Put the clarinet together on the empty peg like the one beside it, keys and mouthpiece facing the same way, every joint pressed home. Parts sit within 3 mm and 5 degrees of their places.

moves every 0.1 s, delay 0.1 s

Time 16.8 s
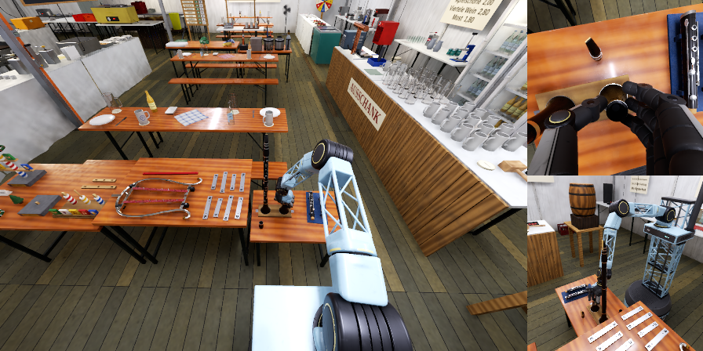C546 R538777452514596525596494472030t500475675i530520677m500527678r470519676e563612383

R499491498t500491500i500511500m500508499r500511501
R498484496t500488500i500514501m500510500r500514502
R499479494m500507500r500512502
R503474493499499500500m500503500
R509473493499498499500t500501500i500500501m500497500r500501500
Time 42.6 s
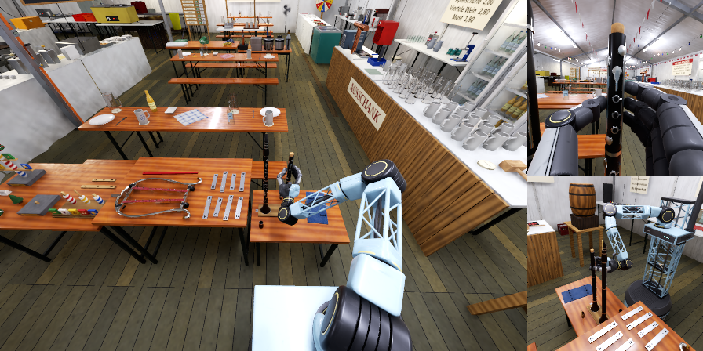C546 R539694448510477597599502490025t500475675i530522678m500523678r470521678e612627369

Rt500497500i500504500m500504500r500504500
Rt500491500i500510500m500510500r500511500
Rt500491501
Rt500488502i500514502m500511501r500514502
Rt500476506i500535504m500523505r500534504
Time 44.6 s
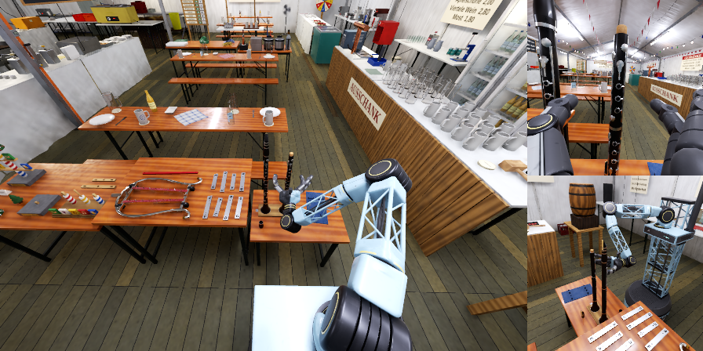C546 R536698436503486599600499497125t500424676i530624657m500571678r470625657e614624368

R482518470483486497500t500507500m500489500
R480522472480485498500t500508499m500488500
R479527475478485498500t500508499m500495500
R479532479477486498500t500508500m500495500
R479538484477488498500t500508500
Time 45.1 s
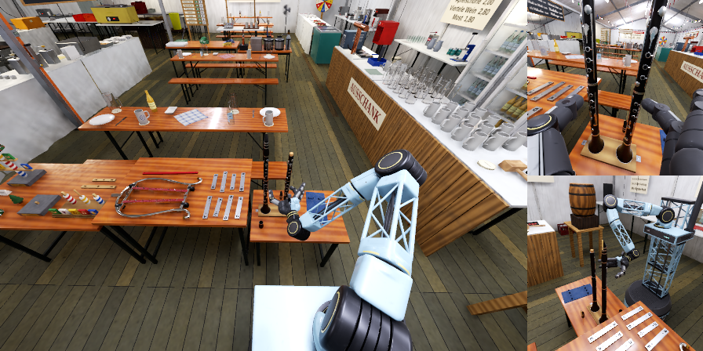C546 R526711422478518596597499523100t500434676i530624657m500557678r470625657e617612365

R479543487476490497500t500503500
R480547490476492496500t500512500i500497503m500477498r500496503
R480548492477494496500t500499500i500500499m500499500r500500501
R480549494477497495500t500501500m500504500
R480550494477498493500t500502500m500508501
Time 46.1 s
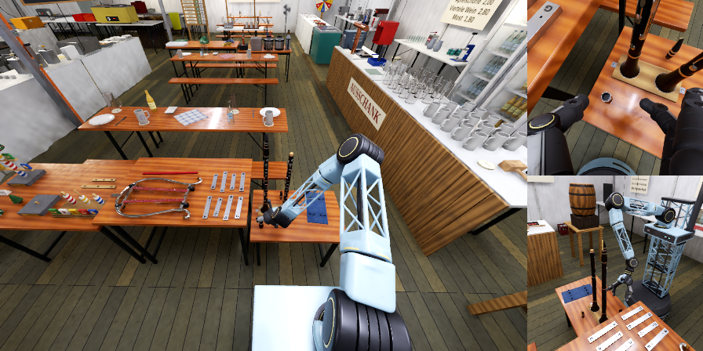C546 R505762411477583550594506534088t500443676i530618662m500554678r470624657e584604378

R487532494486500491500i500503497
R488527495489500492500i500503497
R493520496491500494500
R496511498494500496500i500505496
R499504499i500506495
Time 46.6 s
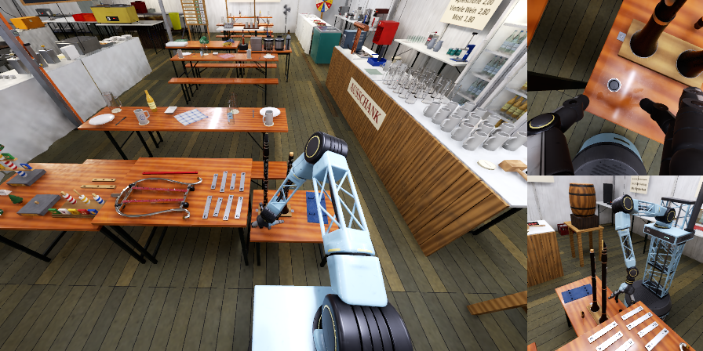C546 R500776408488594532594501533088t500443676i530615665m500554678r470624657e555604382

R500501500
Ri500505496
Ri500505496
Ri500505496
Ri500503497
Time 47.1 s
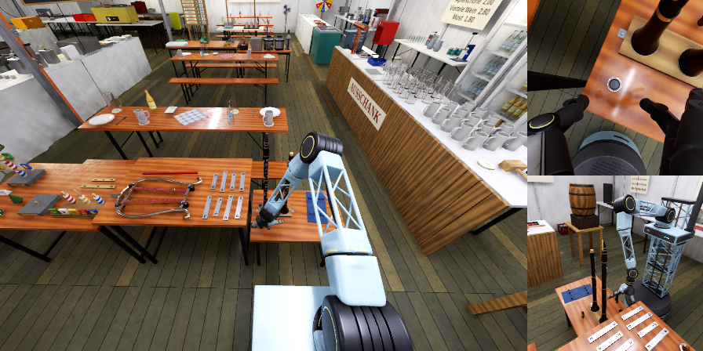C546 R499776408489595530594500533088t500443676i530622660m500554678r470624657e551603382

R500501500t500502500m500497500
R498504502t500505500i500502498m500494500
R497510505t500509500m500491500
R495517509t500511500m500489500
R494522513500500499500t500511500m500490500
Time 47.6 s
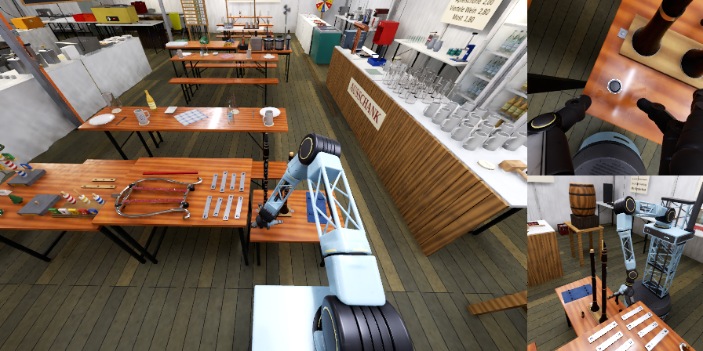C546 R499779409489595530594500534076t500448676i530624657m500548678r470624657e550605382

R494523513t500505500m500495500
R495520512t500505500m500496500
R497515508t500502500m500497500
R499509505t500512498i500496503m500482496r500496503
Rt500502500i500501500m500499500r500501500
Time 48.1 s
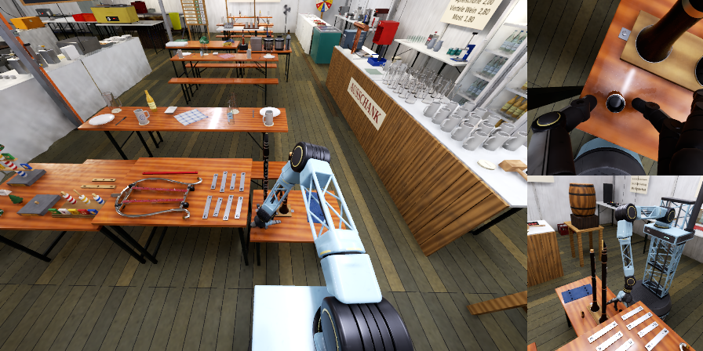C546 R496789415490595530594500534059t500457676i530624657m500539678r470624657e543614383

R500500500t500501500i500501499
hold
hold
hold
R500501500t500501500m500499500
R500502500t500504500m500496500
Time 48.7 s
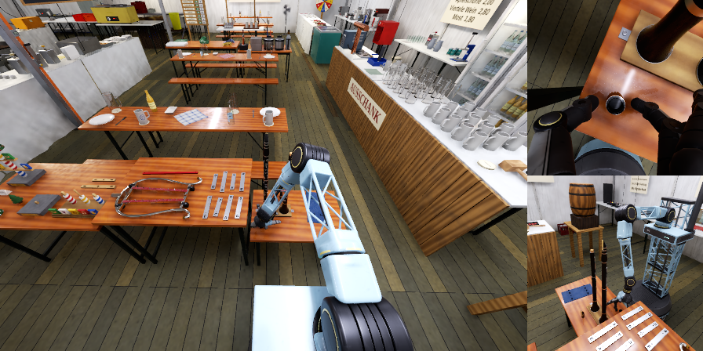C546 R496790415490595530594500534055t500460676i530624657m500538678r470624657e543615384

Rt500508500m500492500
R500501500501500501500t500510500m500490500
Rt500512500m500489500
R500500500t500512500m500488500
Rt500512500m500489500
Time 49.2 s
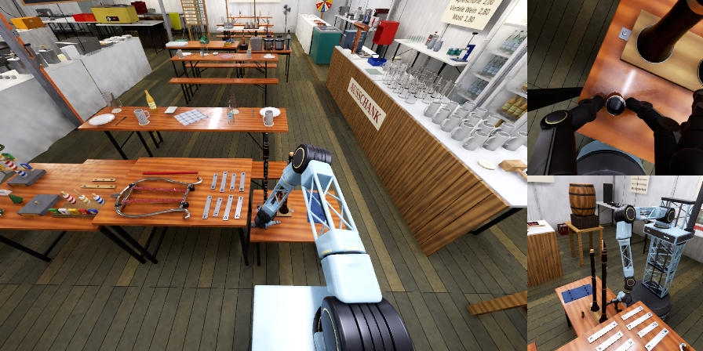C546 R496790415489594531594500534032t500471676i530624657m500526678r470624657e545617384

Rt500502499i500499501m500496499r500499501
Rt500507496i500495504m500486494r500495505
Rt500514494i500493506m500476489r500493506
Rt500517493i500492506m500473488r500493506
Rt500519493i500492506m500473488r500492506
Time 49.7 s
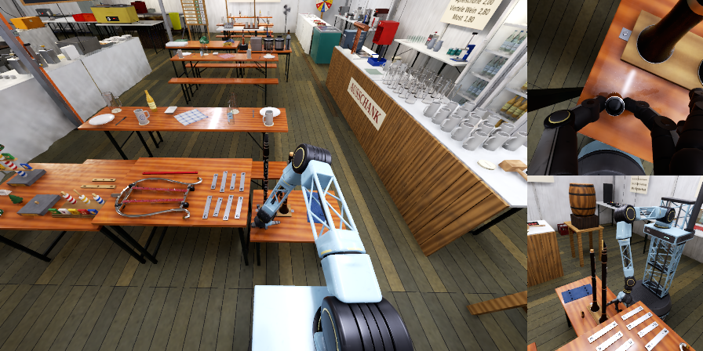C546 R496790415489594531594500534024t500474675i530621660m500522677r470621660e545617384

Ri500492506r500492506
Ri500492505r500492506
Ri500492505r500492505
Ri500492505r500492505
R501499500t500522491i500492505m500468485
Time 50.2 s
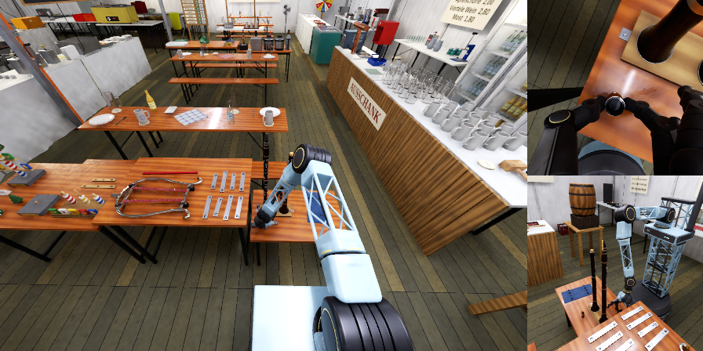C546 R496790415489594531594500534023t500475675i530607669m500522677r470608670e545617384

R502494500t500530486i500492504m500456475r500494503
R503488500t500532485i500492504m500454474
R506478500i500494503m500454473r500496502
R509468500i500496502r500495502
R514457500
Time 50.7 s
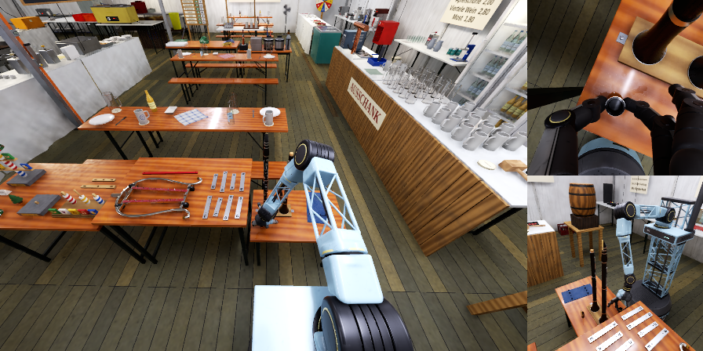C546 R498784415489594531594500533022t500476675i530596675m500522677r470600674e547612383

R518450500
R522446501r500497501
R524445501
R527444501
R527444500499501499500
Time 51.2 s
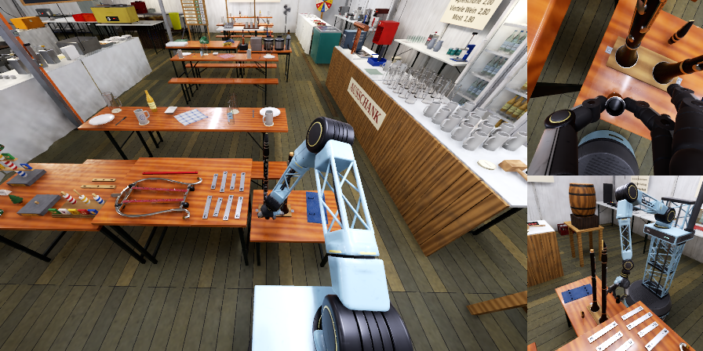C546 R508757416489594532594500533022t500476675i530595676m500522677r470595676e553586377

R527445500
R527445501
R528445501
R529444501500501500500
R528445501
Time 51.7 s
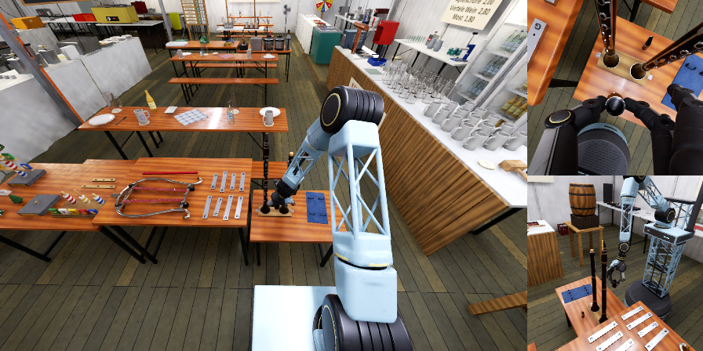C546 R522728416489594531595500532022t500476675i530595676m500522677r470594676e555557362

R527445501
R527445502499501500500
R527445501
R527444501
R527444502
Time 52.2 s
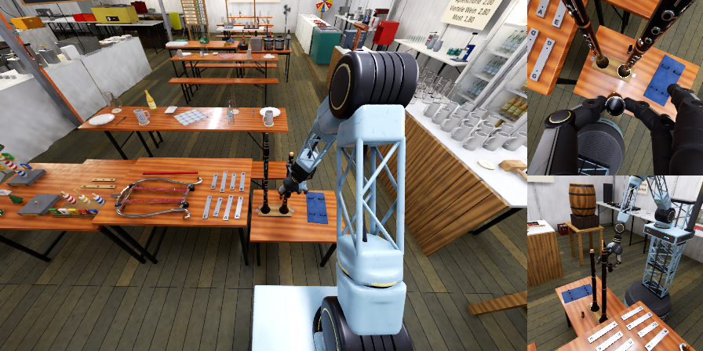C546 R537700417489594532595500531022t500476675i530595676m500522677r470594676e549534341

R527445502
R526446503500501499500
R521446507
R514447512
R505450519499501500500
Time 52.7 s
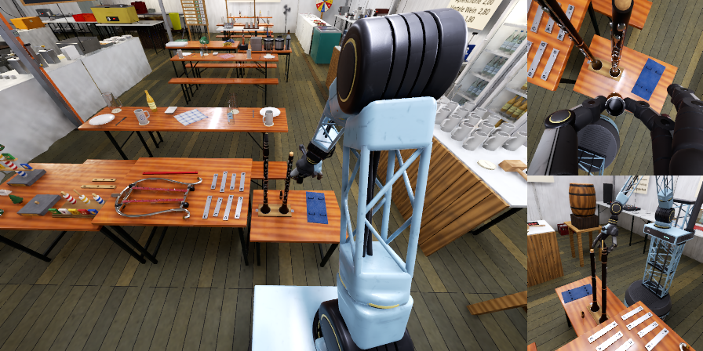C546 R549671419490594532595500530022t500476675i530595676m500522677r470594676e542520322

R498453526
R490459532
R485467535
R484477534
R487484529
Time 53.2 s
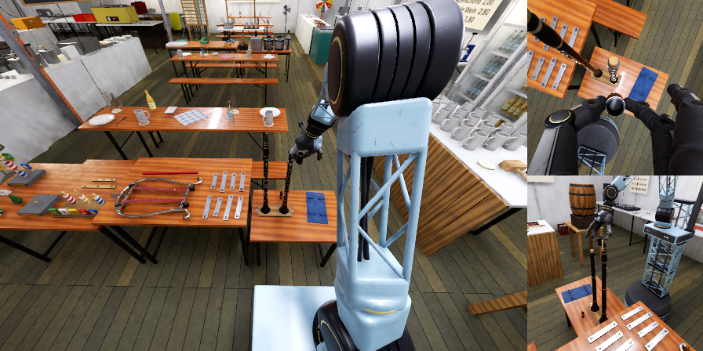C546 R546650433490594531596500529022t500476675i530595676m500522677r470594676e537518317

R490491521
R493496514
R496499507
hold
R500500500501500500500
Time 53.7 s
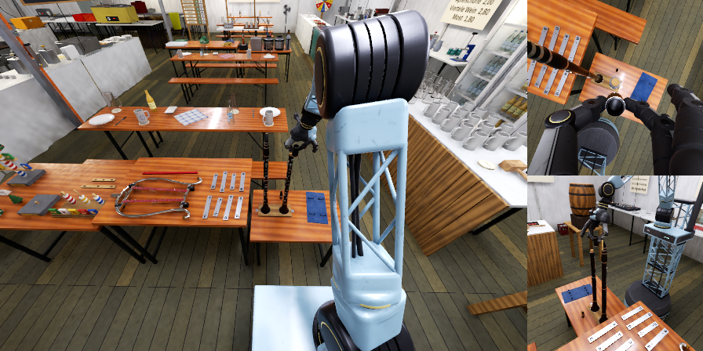C546 R542647442490594531596500529022t500476675i530595676m500522677r470594676e534521321

hold
R500500500
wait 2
R499500504
R498501509
R496502515
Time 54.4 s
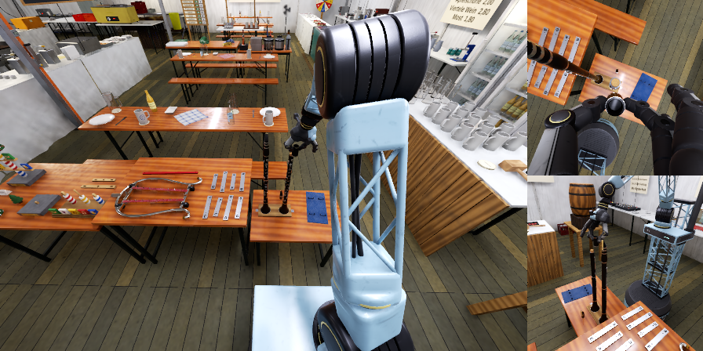C546 R541647442490594532596500529022t500476675i530595676m500522677r470594676e533521322

R495502519
R495504518501500499500
R497506514
R498507507
R500507502
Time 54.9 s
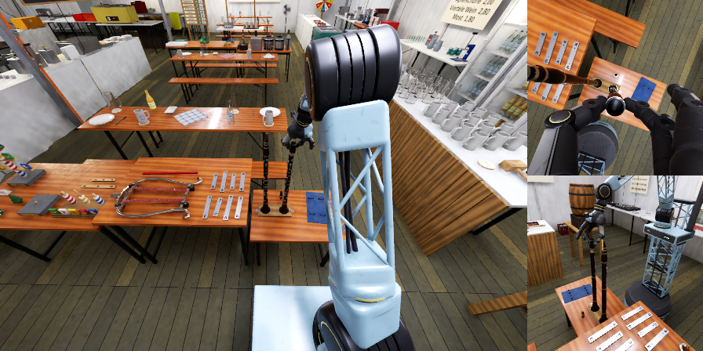C546 R539649450491594532596499529022t500476675i530595676m500522677r470594676e531526328

R500506500
R500504499
hold
hold
hold
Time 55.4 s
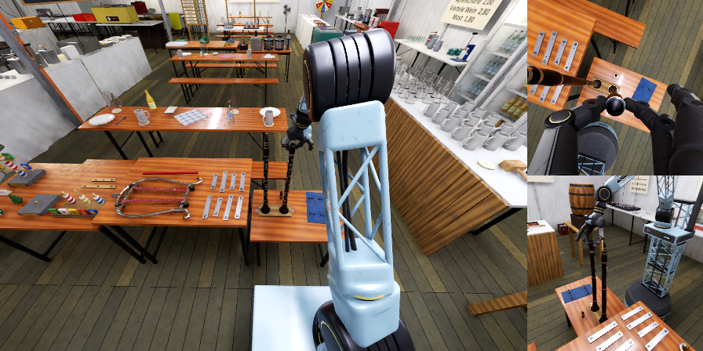C546 R539651451491594533596499529022t500476675i530595676m500522677r470594676e531527329

R501501500t500538479m500444462
R501503500t500540477m500442459
R500504500m500442458
R500505500t500540478
R500506499
R500506499
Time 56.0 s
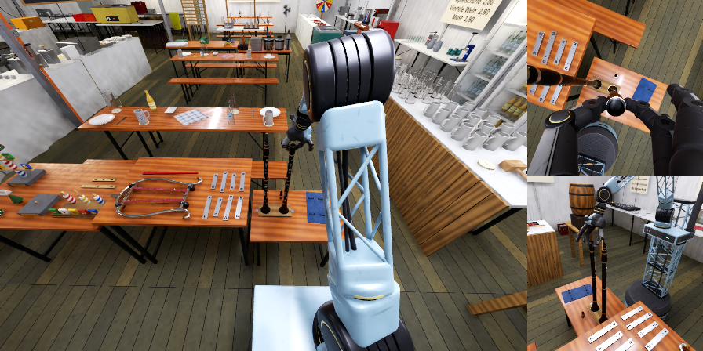C546 R539652451491594533596499529022t500477674i530595676m500522677r470594676e531527330

R500506500
R500508500
R500509500
R499511500
R499511500
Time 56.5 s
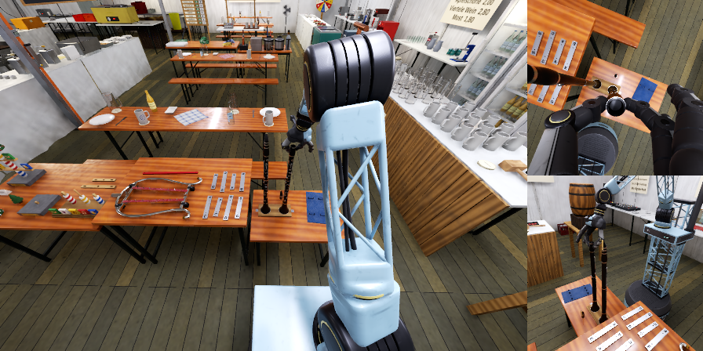C546 R539654451491594533596499529022t500477674i530595676m500522677r470594676e532527330

R499512500
R499514500
R499516501
R499518501499500500500
R499521501
R500501501499500500500
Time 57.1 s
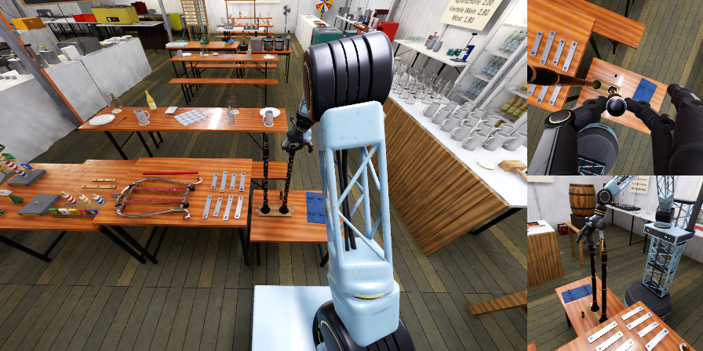C545 R539655451491594534596499529022t500477674i530595676m500522677r470594676e532528332

hold
hold
hold
hold
hold
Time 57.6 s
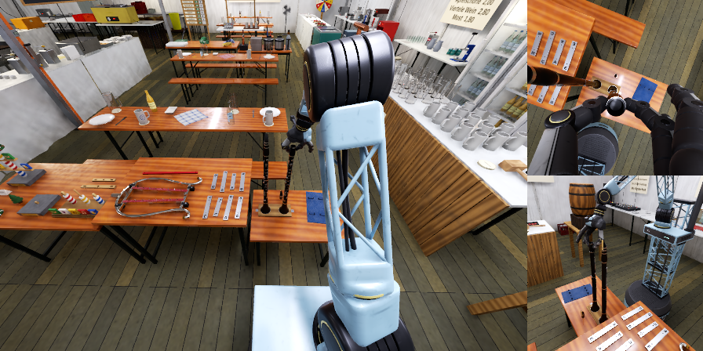C546 R539654451491594533596499529022t500477674i530595676m500522677r470594676e532527331

R499502499t500525489m500460480
R499501499t500505499m500492498
Rt500499500m500500501
hold
Rt500500499m500500499
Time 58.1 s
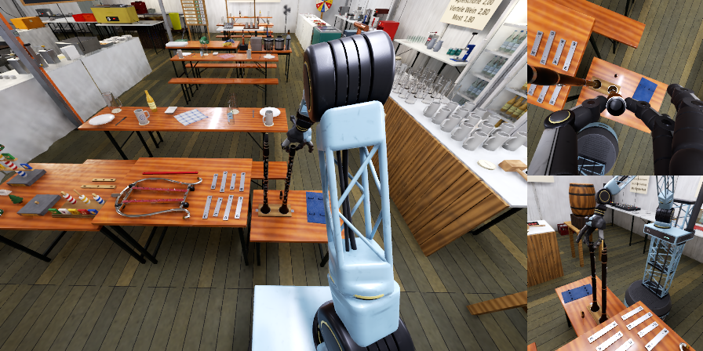C546 R539654451491594533596499529026t500475675i530595676m500524678r470594676e532527330

Rt500500499
Rt500497500m500502499
Rt500490501i500513493m500508500r500513493
Rt500485501i500517491m500512500r500520489
R500499500t500489501i500517490m500510500
R500496499t500494501i500516489m500504501r500514490
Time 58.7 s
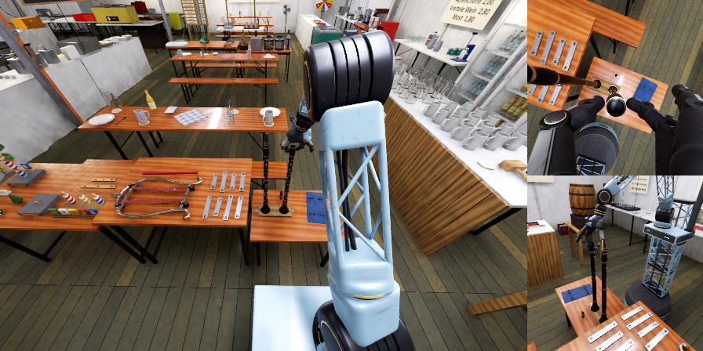C546 R539654451491594533596499529041t500467675i530605671m500532677r470605671e532527330

R501492498t500499501i500513490r500512491
R502486495499499500500i500510492
R503480492r500506495
R505475491500498500500r500503498
R508474489500497500500
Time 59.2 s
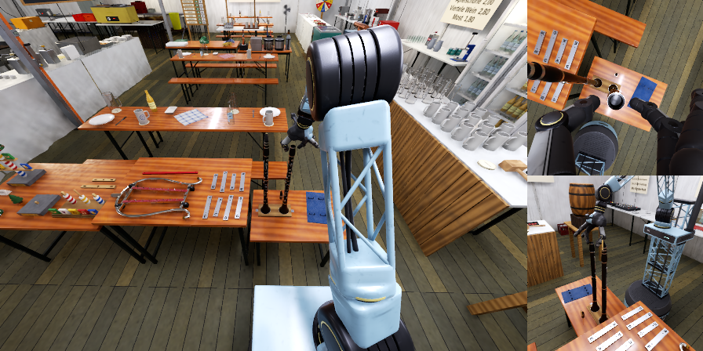C546 R540649449491594532596499530051t500462676i530623658m500536678r470623658e532525327

R515480490500495500500i500501499
R522490492500493500500t500502500m500498500
R530503495500491501500t500503500m500495499
R534515498500489501500t500513497i500495504m500480495r500497503
R535528503500487501500t500501500i500501500m500498500r500500499
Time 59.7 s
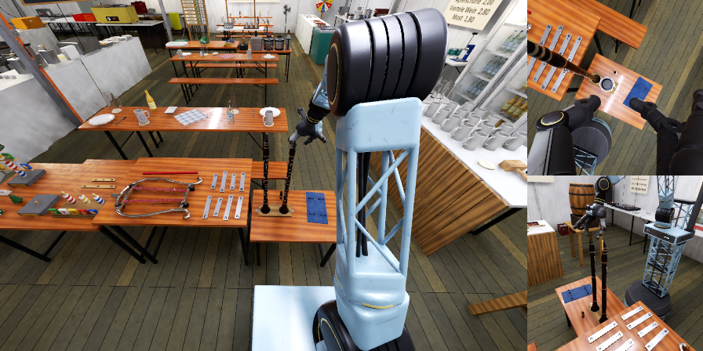C546 R548641444487594532592499539048t500463676i530625657m500534678r470625657e540521322

R531538508501486501500t500499500i500501499r500501499
R524545513501486501500t500496501r500502498
R516548516501486501500
R508551520501486501500
R503554523501486501500m500501500
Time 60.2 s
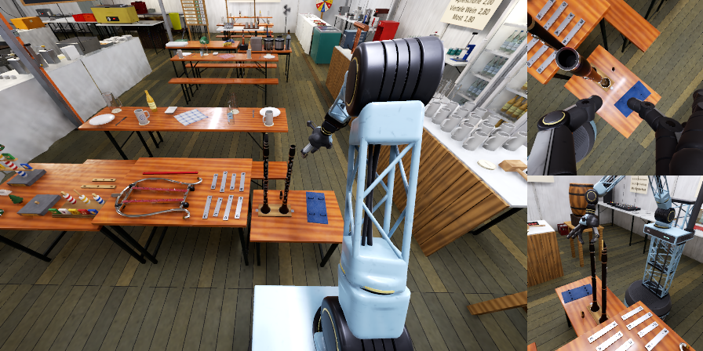C546 R562661449478593528579500561043t500466676i530624657m500532678r470625657e553530337

R501555524501487501500
R500555524501487501500
R500555523501487501500e515545537
R500555523501487501500
R500555524501487501500
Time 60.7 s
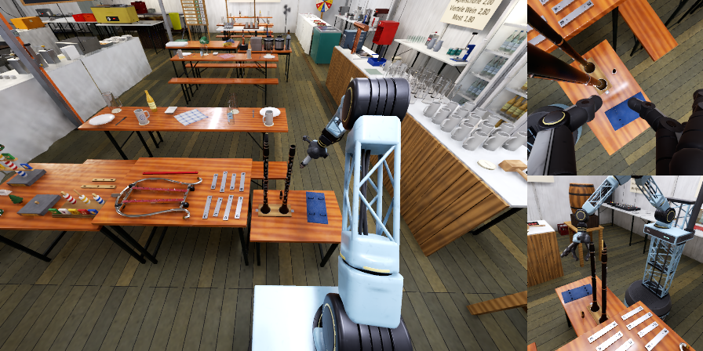C546 R563689461470593522561501579044t500466676i530625657m500532678r470625657e564552358

R501555524502487501500
R501555524502487501500
R499555523501487500500
R496555521501489500500
R492555519502490501500
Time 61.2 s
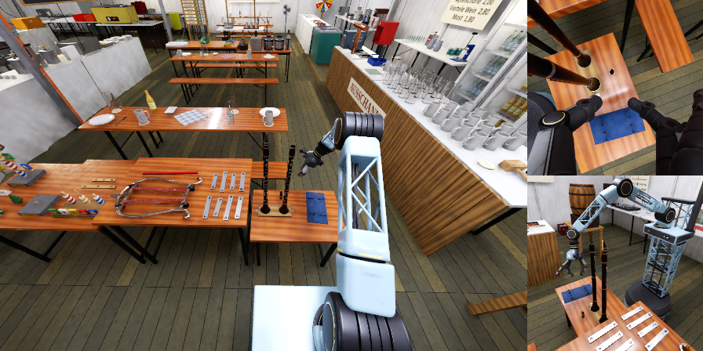C546 R563718472464592515540501592044t500466676i530625657m500532678r470625657e571581374

R488554514502492501500
R483553510501493500500
R476552506501495500500
R472551503501497500500
R472549500501498500500
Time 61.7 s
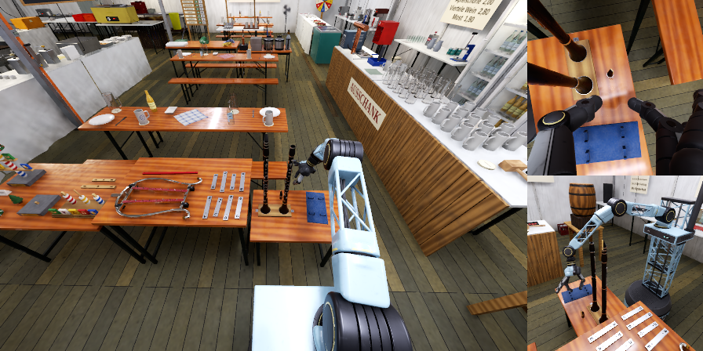C546 R556746479461591510526501597044t500466676i530625657m500532678r470625657e571611382

R472546499
R475539499501499500500
R480531499
R487522499e488517502
R491514499e491513502
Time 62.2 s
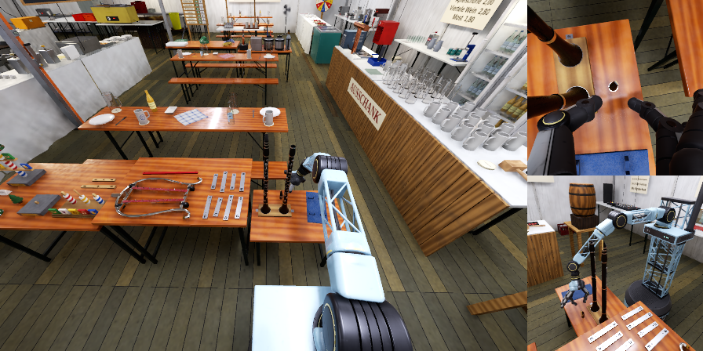C546 R544768479460591509523501597044t500466676i530625657m500532678r470625657e565630384

R496506500
R499501500
R500500500500499500500
hold
R500500500
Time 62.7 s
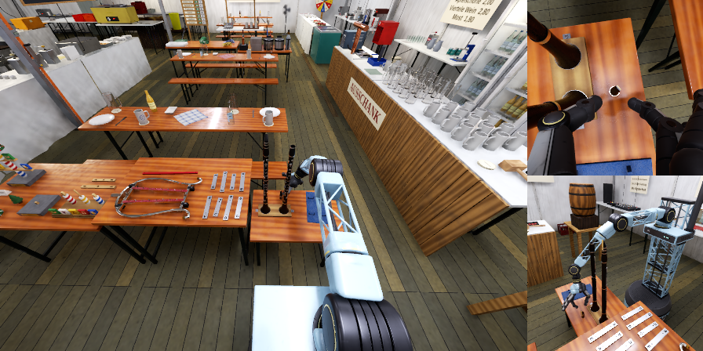C546 R541772478460591509523500597044t500466676i530625657m500532678r470625657e562634384

hold
R500501500
R499504500
R497508500
R495515500
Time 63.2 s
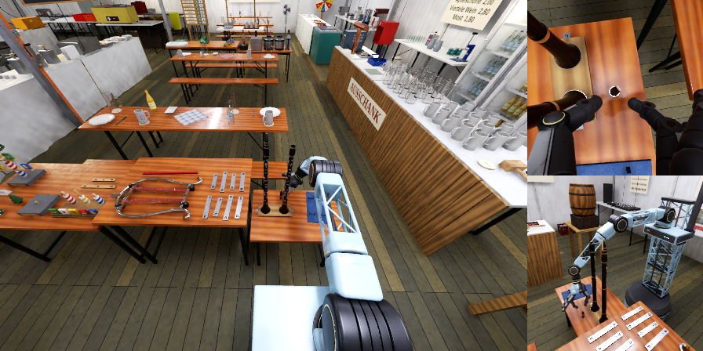C546 R541773478460591509522500598044t500466676i530625657m500532678r470625657e562635384

R493522501
R492528501501501499500
R492528502
R493524501
R495520501500500500500t500501500m500498500
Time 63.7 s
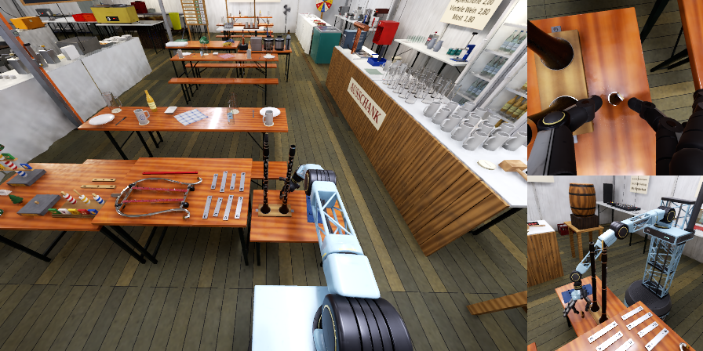C546 R537786479461592509523500597044t500466676i530625657m500532678r470625657e560647383

R497513501t500505500m500495500
R498507501t500508500m500491500
R499502501t500511500m500489500
Rt500512500m500488500
Rt500508500m500497500
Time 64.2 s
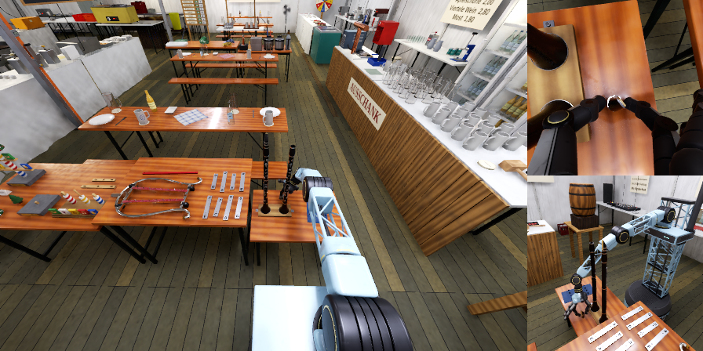C546 R536790479461592509523500597026t500474676i530625657m500523678r470625657e558656381

R500500500t500504498i500498502m500493497r500498502
Rt500509496i500495505m500482492r500493506
Rt500515493i500493506m500471487r500493506
Rt500516493i500492506r500492506
Rt500517493i500492506m500472488r500492506
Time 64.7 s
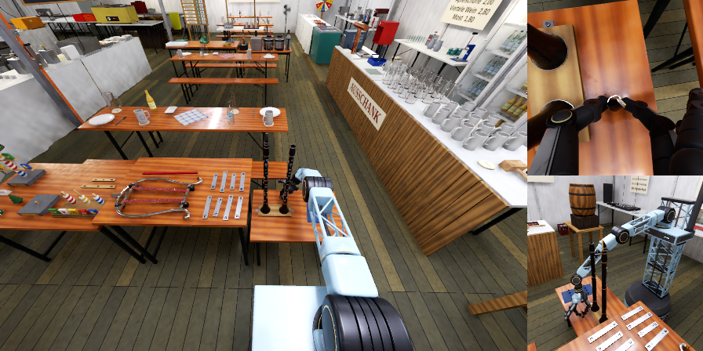C546 R536791479461592509523500597018t500478675i530619662m500519677r470619662e558656381

Ri500492506r500492506
Ri500492505r500492505
R500499500t500512495i500492505m500479491r500492505
R501495501t500512496i500492505r500492505
R503489502t500513496i500492505m500478491r500492505
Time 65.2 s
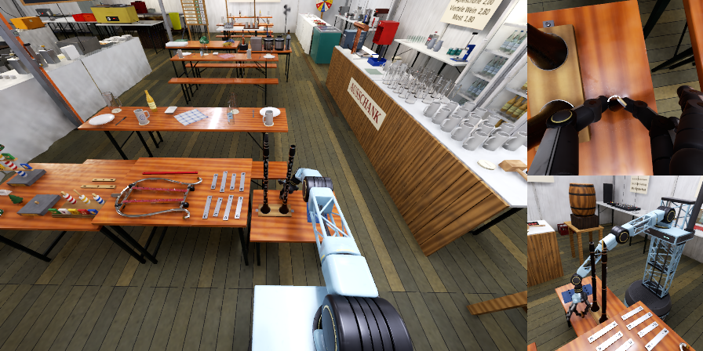C546 R536790479461592509523500597018t500478675i530607670m500519677r470607670e558656381

R508480503t500513495i500492505r500492505
R514473504t500514495i500494503r500494503
R521466505r500497501
R526460506
R527454505500501500500t500515494i500498501m500475489r500498501
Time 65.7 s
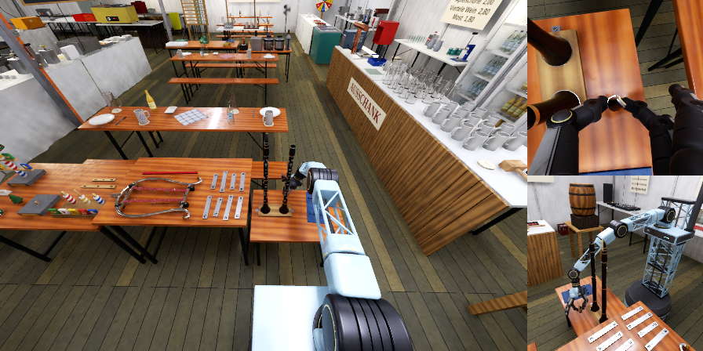C546 R543778482461592510523499597018t500478675i530597675m500519677r470597675e562645383

R526451501500502500500i500497501r500497501
R521449497499502500500t500517493m500473488
R516447493499503500500t500519492m500471486
R510446490499504500500t500522491m500466483
R505444487500505500500t500526488m500460478e500437492
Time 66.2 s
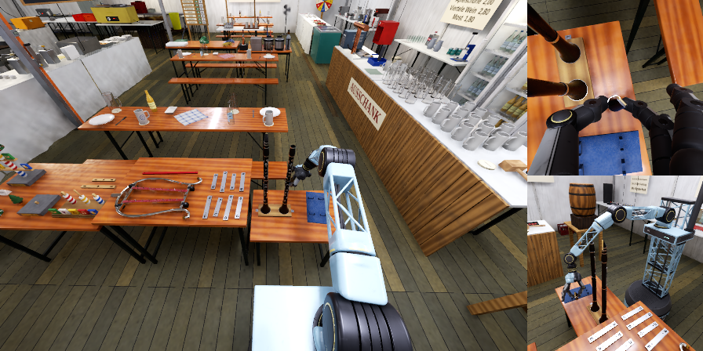C546 R554752481461591512527499596017t500478675i530594676m500519677r470594676e569619383

R502443486499505500500t500529486m500456474e496438488
R502442485499505500500t500530485m500454472e496440485
R502442485499505500500
R502442485499505500500
R502442485499505500500
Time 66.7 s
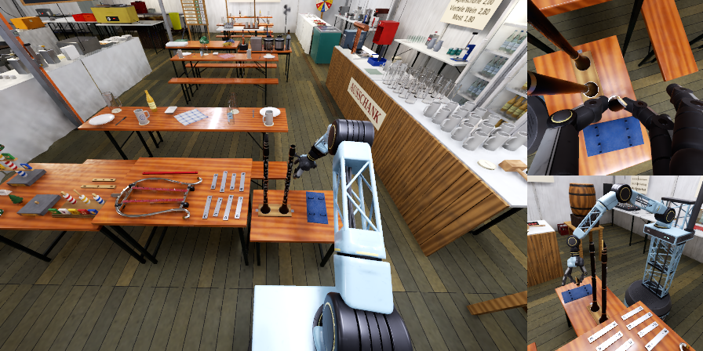C546 R555722473463591516537499593016t500479675i530594676m500518677r470594676e568586376

R502442485499505500500
R502442485499505500500
R502442486499505500500
R502442486499505500500
R502441486500505500500
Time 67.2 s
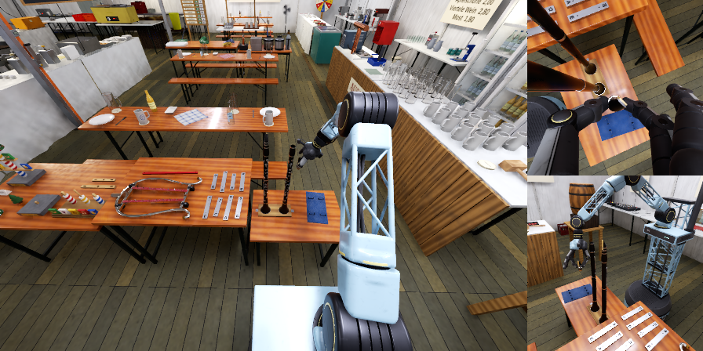C546 R557692466465592519546499589016t500479675i530594676m500518677r470594676e566560363

R502441485500506500500e489461471
R502442485499506500500e488464470
R502442485499505500500e489467470
R502443485499505500500e490469469
R499445485500506501500e489470468
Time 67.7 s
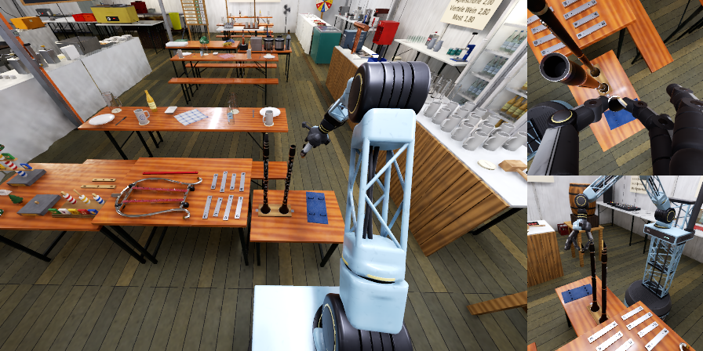C546 R558661458467592523555499584016t500479675i530594676m500518677r470594676e561539346

R494449484499507500500e488472468
R486457483499508500500e485475468
R480466482500508500500
R476477483500507500500
R477485485499507500500
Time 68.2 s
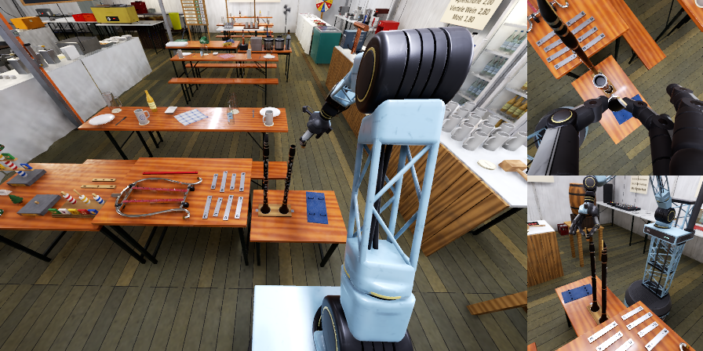C546 R552639449470591528566499575016t500479675i530594676m500519677r470594676e554525329

R481493489499505500500
R486497493
R493500496t500528487m500456474
Rt500523490i500497501m500463480r500497501
R500500500t500518493i500493503m500470486r500493503
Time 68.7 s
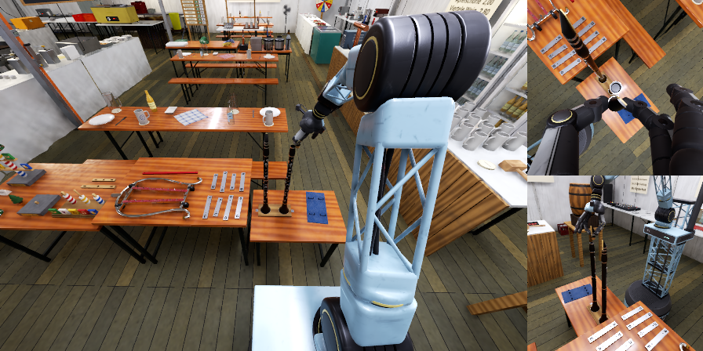C546 R545636445472592529570499571016t500479675i530594676m500519677r470594676e550520322

Rt500512496i500495502m500478491r500495502
Ri500499500r500499500
Rt500513495i500503499r500503499
hold
R498500502500501500500i500503499r500503499
R495500505500502500500
